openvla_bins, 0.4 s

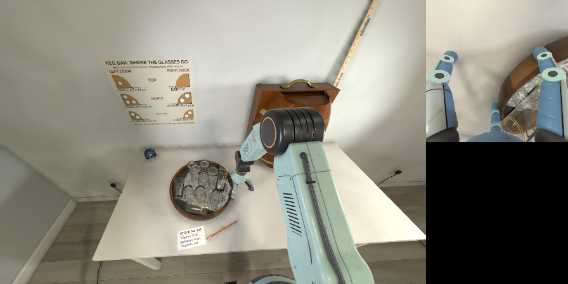R 143 257 828, -1 73 68, -100 -3 2, 142, tips 0 -82 147, 72 34 148, -75 38 146. Base. Head -3 43. Camera 784, 0 -73 -68

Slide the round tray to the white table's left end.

94 153 100 127 155 152 255 128 128 128 127 132 128 131 132 128 128 128 128 128 128
